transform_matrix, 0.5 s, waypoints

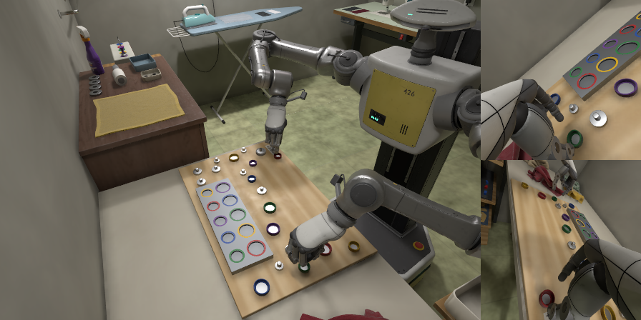R 449 -210 67, 0 0 -100, 77 64 0, 24, tips 14 23 134, 17 79 135, 7 47 80, -10 44 72. L 682 195 68, 0 -1 -100, -97 26 0, 24, tips 14 -23 134, 17 -78 136, 7 -47 81, -11 -44 71. Base. Camera 1003 483 713, -38 -68 -62, -84 53 -7
right matrix: -0.641 0.767 0.001 0.449 0.767 0.641 0.000 -0.210 0.000 0.001 -1.000 0.067; gripper: 0.024; thumb: 0.014 0.023 0.134; index: 0.017 0.079 0.135; middle: 0.007 0.047 0.080; ring: -0.010 0.044 0.072
left matrix: -0.261 -0.965 0.003 0.682 -0.965 0.261 -0.006 0.195 0.006 -0.004 -1.000 0.068; gripper: 0.024; thumb: 0.014 -0.023 0.134; index: 0.017 -0.078 0.136; middle: 0.007 -0.047 0.081; ring: -0.011 -0.044 0.071
base: 0.000 0.000 0.000

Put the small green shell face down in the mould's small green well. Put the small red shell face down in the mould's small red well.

right matrix: -0.648 0.762 -0.001 0.450 0.762 0.648 0.001 -0.210 0.001 0.000 -1.000 0.030; gripper: 0.017; thumb: 0.015 0.027 0.134; index: 0.017 0.074 0.135; ring: -0.010 0.044 0.071
left matrix: -0.261 -0.965 -0.004 0.682 -0.965 0.261 0.001 0.194 0.000 0.004 -1.000 0.030; gripper: 0.017; thumb: 0.015 -0.027 0.134; index: 0.017 -0.072 0.136
